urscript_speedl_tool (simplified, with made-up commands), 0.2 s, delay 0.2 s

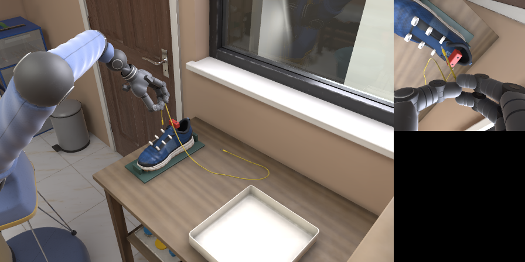R -144 704 1152, 56 81 20, 17 -35 92, 0, tips 0 -8 159, 15 4 160, -15 4 161. Base. Camera 961, -1 59 81, 100 2 0

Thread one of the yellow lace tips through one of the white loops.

speedl(in_tool([0.023, 0.004, 0.033, 0.00, 0.00, 0.00]), a=5)
rq_move(255)
set_thumb([0.000, 0.000, 0.000])
set_index([0.000, 0.000, 0.000])
set_middle([0.000, 0.000, 0.000])
set_base([0.000, 0.000, 0.00])
